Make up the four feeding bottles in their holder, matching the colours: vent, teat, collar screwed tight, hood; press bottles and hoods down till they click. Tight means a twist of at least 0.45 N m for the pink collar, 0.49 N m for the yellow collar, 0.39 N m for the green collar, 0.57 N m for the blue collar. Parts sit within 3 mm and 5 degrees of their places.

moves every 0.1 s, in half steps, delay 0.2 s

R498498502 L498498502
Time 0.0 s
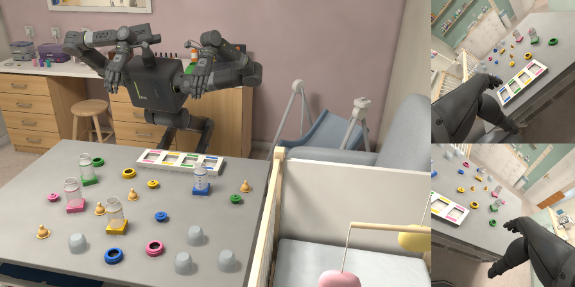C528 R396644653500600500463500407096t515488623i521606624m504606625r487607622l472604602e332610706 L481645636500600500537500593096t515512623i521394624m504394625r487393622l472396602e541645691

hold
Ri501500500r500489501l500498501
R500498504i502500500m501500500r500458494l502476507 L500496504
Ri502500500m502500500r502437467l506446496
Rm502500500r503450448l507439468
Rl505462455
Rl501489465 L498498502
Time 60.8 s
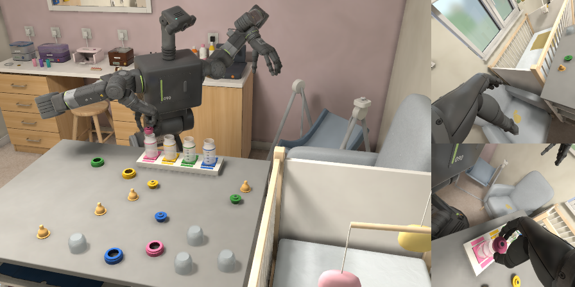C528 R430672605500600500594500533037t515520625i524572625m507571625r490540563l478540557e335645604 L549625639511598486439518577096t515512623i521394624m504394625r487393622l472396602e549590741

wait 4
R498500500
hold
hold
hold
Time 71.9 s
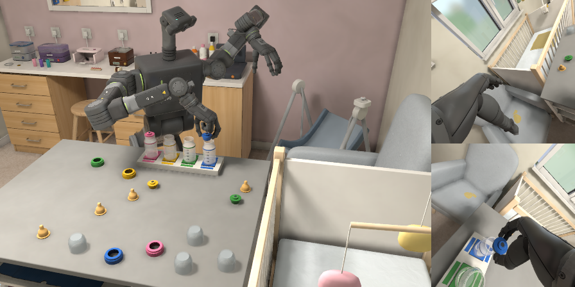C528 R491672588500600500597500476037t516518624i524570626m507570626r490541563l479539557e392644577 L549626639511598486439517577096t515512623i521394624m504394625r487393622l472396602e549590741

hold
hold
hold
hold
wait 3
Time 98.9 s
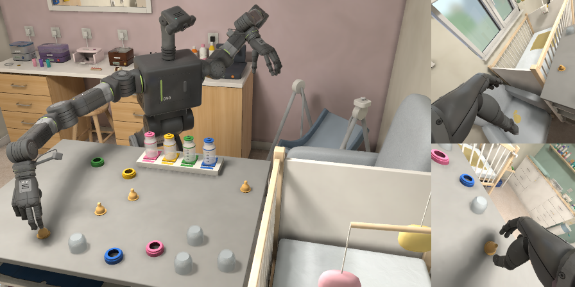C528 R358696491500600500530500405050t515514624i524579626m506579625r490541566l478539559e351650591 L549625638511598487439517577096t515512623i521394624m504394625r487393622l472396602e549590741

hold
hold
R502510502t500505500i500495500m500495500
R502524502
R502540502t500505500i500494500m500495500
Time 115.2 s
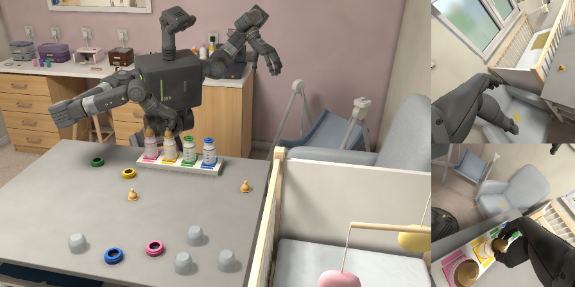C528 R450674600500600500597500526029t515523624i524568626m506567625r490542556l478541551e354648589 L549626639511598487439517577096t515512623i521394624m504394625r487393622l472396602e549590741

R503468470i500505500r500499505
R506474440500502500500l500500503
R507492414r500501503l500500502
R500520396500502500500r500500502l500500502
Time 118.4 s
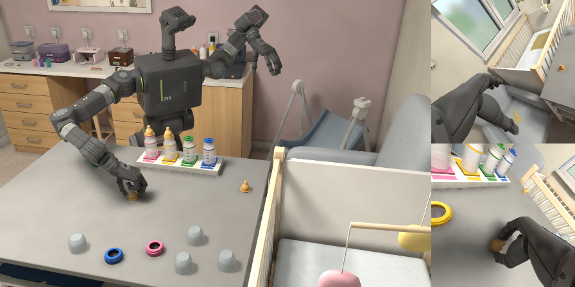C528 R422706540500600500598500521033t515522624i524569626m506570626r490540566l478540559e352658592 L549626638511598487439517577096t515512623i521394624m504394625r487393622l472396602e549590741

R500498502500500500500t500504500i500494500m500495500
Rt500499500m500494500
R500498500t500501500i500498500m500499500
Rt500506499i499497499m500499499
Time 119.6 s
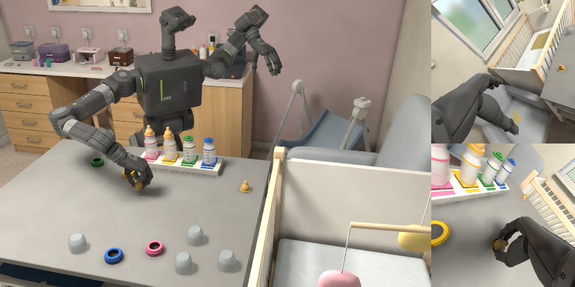C528 R429698548500600500598500521023t515525624i524563626m506564625r490540561l479540555e351656592 L549625638511598487439517577096t515512623i521394624m504394625r487393622l472396602e549590741

R577432585
R575432585r500501498l500501498
R575432585e535476475
R575432585
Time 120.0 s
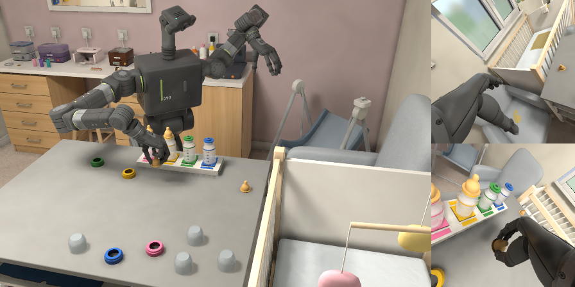C528 R444684565500600500598500521023t515525624i524563626m506564625r490541558l478541553e353653590 L549626638511598487439517577096t515512623i521394624m504394625r487393622l472396602e549589741

R575438585r500501499l500501499
R573450583
R567470577
R555492564502502498500r499501499
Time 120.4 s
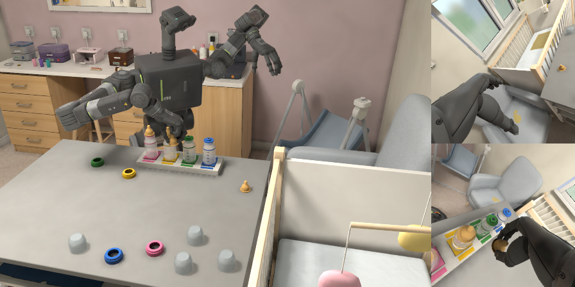C528 R460671583499600500598501521023t515525624i524563626m506564625r490541557l478542552e363648585 L549625638511598487439517577096t515512623i521394624m504394625r487393622l472396602e549590741

R538504546
R523508527e520496495
R510506512
hold
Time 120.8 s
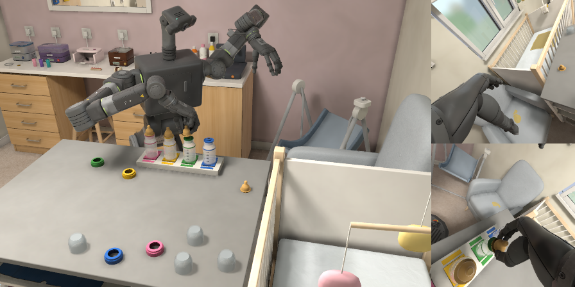C528 R470670594500600500598500520023t515525624i524563626m506564625r490542556l478542551e373647580 L549626639511598487439517577096t515512623i521394624m504394625r487393622l472396602e549590741

hold
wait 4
R496498500
hold
hold
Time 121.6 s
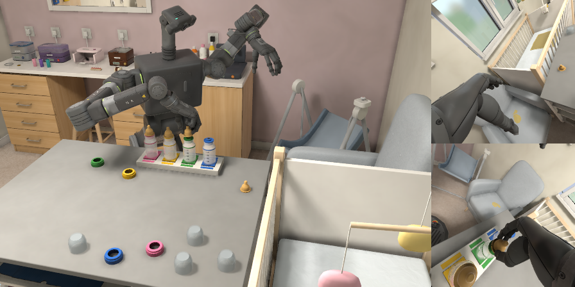C528 R471671595500600501598500520023t515525624i524563626m506564625r490542556l478542551e374646580 L549626639511598487439517577096t515512623i521394624m504394625r487393622l472396602e549589741

hold
R500504502498500502500
R502510502
R502516502
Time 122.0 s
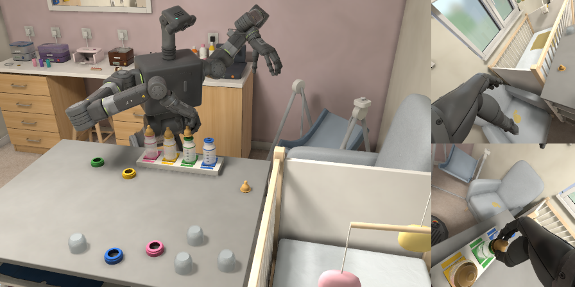C528 R471671595500600501598500520023t515525624i524563626m506564625r490542556l478542551e374646580 L549626639511598487439517577096t515512623i521394624m504394625r487393622l472396602e549589741

R500516502
R500512502
R500506500
R498502500
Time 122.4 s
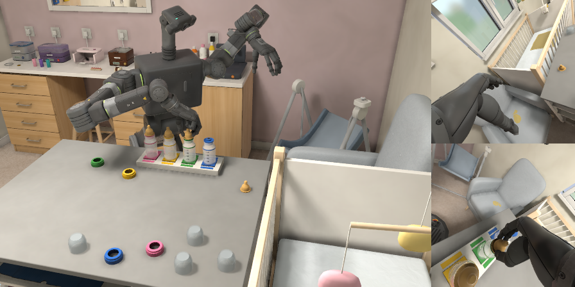C528 R471674595499600500598501520023t515525624i524563626m506564625r490542556l478542551e374647580 L549626639511598487439517577096t515512623i521394624m504394625r487393622l472396602e549589741

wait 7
Rt501507499i499496499m500497499
Rt500501500i500499500m500499500
Rt500499500i500501500m500501500
Rt500499500i500502500m500502500
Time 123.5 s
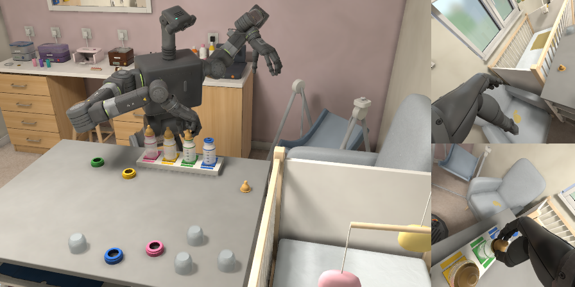C528 R471674595500600500598501520024t515525624i524563626m506564625r490542556l478542551e374648580 L549626639511598486439517577096t515512623i521394624m504394625r487393622l472396602e549589741

R498498500t500498500i500503500m500503500
Rt500498500i500503500m500503500
R498492502t500493500i500510500m500510500r500498502l500499501
R498484502t500490500i500514500m500512500r500498506l501498505
R498462498t500493500l500499503
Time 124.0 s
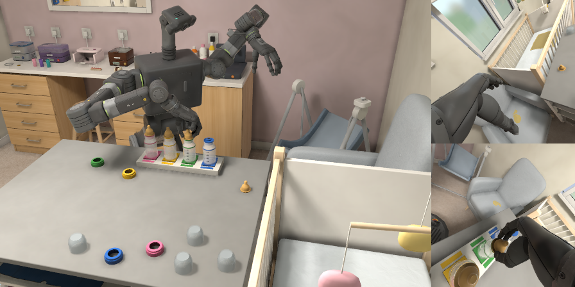C528 R471674595499600500598501520029t515522624i524566626m506567625r490542556l478542551e374648580 L549626638511598487439517577096t515512623i521394624m504394625r487393622l472396602e549589741

R494444490t500497500l501499505
R487442473i499501500r500500502l501499504
R478456451r500500502
R469492431r500500502l500500502
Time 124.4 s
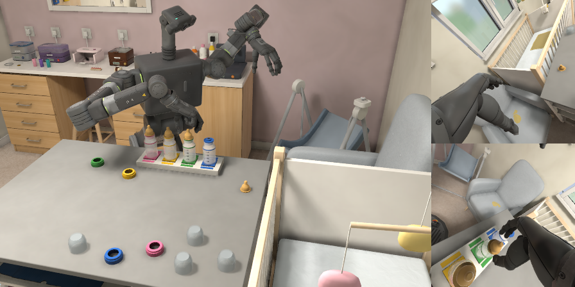C528 R471668594499600500598501520050t515514624i524579626m506579625r490540562l478540555e375645580 L549626639511598486439517577096t515512623i521394624m504394625r487393622l472396602e549589741

R461528414r500500502l500500501
R458558408r500500502
R460568410e467528513
R463568418
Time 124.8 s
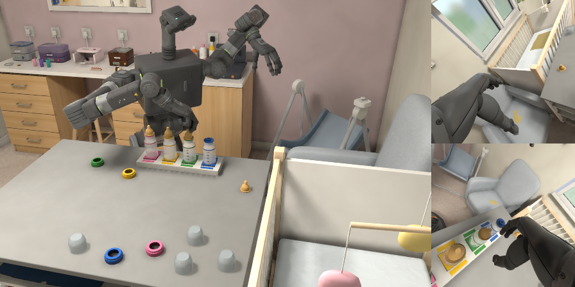C528 R465666581499600500598501520050t515514624i523579626m506579625r490540564l478539559e371645581 L549626639511598486439517577096t515512623i521394624m504394625r487393622l472396602e549589741

R469558431
R478540453
R485522473
R492508490
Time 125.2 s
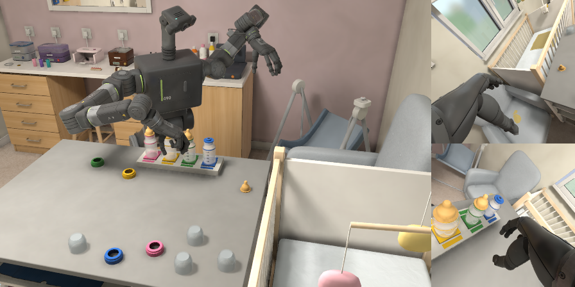C528 R458679565499600500598500520050t515514624i523579626m506579625r490540566l478539559e366651583 L549626638511598487439517577096t515512623i521394624m504394625r487393622l472396602e549589741

hold
hold
hold
hold
R500496502
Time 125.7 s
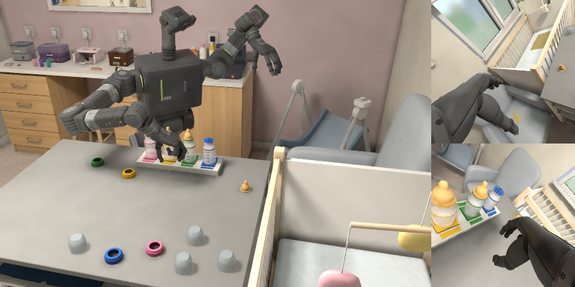C528 R456682561499600500598501520050t515514624i523579626m506579625r490540566l478539559e365652584 L549626638511598486439517577096t515512623i521394624m504394625r487393622l472396602e549589741

R502496502
hold
R500498502
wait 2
B500500503
B500500513
B500500528
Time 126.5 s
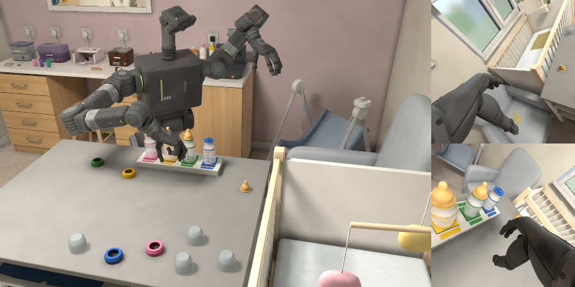C528 R456682561499600500598501520050t515514624i523579626m506579625r490540566l478539559e365652584 L549626638511598487439517577096t515512623i521394624m504394625r487393622l472396602e549589741

B499500544
B499500556
B499500566
B500500572
